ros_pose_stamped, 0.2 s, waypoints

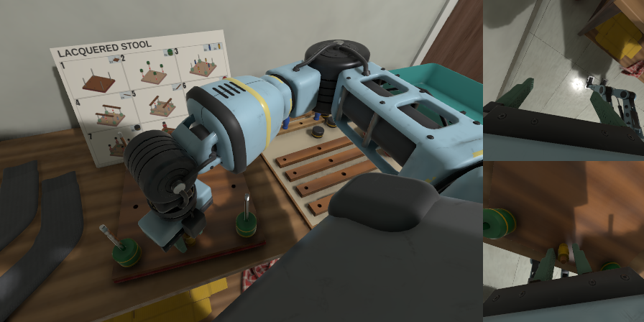R 400 -87 47, 1 0 -100, 27 -96 0, 34. L 303 547 156, 0 0 -100, 0 -100 0, 110. Base. Head -39 47. Camera 193 -50 460, 53 -43 -73, -63 -78 0
right_pose: {position: {x: 0.4002, y: -0.0868, z: 0.0472}, orientation: {x: -0.991, y: -0.135, z: -0.004, w: 0.001}}
right_gripper: {position: 0.0336}
left_pose: {position: {x: 0.3034, y: 0.5474, z: 0.1560}, orientation: {x: -1.000, y: -0.001, z: 0.000, w: 0.000}}
left_gripper: {position: 0.1100}
base: {forward: 0.0000, left: 0.0000, turn_left: 0.000}
head: {pan: -0.679, tilt: 0.819}

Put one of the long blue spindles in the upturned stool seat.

right_pose: {position: {x: 0.4030, y: -0.0929, z: 0.0832}, orientation: {x: -0.991, y: -0.135, z: -0.004, w: 0.001}}
left_pose: {position: {x: 0.3032, y: 0.5477, z: 0.1560}, orientation: {x: -1.000, y: -0.001, z: 0.000, w: 0.000}}
base: {forward: -0.0001, left: -0.0001, turn_left: 0.000}
head: {pan: -0.678, tilt: 0.819}
